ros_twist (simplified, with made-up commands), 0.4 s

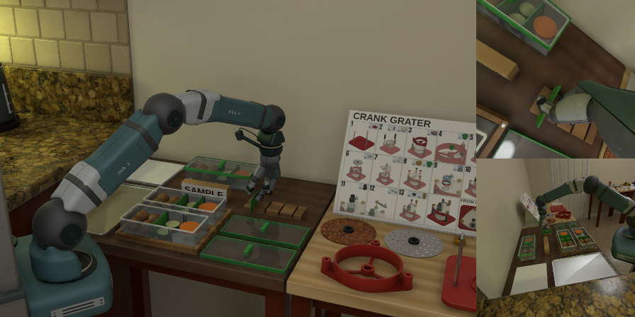R 634 136 42, -53 -30 -80, 69 39 -60, 0, tips 56 55 109, 20 47 120, 5 40 64. Base. Camera -136 -1217 797, 43 82 -38, 89 -46 -1

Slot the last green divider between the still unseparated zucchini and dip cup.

twist: {linear: {x: 0.000, y: 0.000, z: -0.003}, angular: {x: 0.00, y: 0.00, z: 0.00}}
gripper: {position: 0.000}
thumb: {thumb_x: -0.023, thumb_y: 0.004, thumb_z: 0.004}
index: {index_x: 0.000, index_y: 0.000, index_z: 0.000}
middle: {middle_x: 0.000, middle_y: 0.000, middle_z: 0.000}
cmd_vel: {linear: {x: 0.000, y: 0.000}, angular: {z: 0.000}}
